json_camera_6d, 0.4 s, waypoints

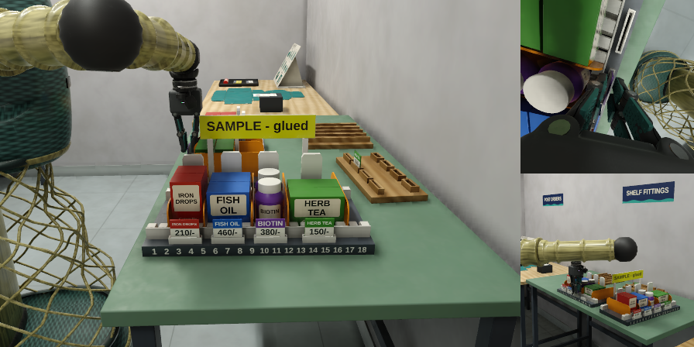R -194 -81 1183, 1 94 33, -100 2 -3, 13. Base. Camera 384, -1 -94 -33
{"arm": {"position": [-0.194, -0.081, 1.183], "rotation": [0.032, 0.334, -0.942, -0.999, 0.021, -0.026], "gripper": 0.013}, "base": [0.000, 0.000, 0.000]}

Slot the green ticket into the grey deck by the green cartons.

{"arm": {"position": [-0.185, -0.137, 1.162], "rotation": [0.031, 0.334, -0.942, -0.999, 0.022, -0.025], "gripper": 0.013}, "base": [0.000, 0.000, 0.000]}
